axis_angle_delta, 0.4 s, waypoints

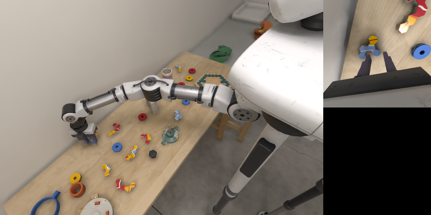R 744 471 897, -2 1 -100, -70 -71 1, 35. Base. Camera 107 476 1662, 52 -40 -75, -68 -72 -9

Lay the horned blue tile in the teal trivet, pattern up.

position: 0.0 0.0 -1.6; rotation: 0.03 0.11 0.99 0.5
base: -0.1 0.0 0.0
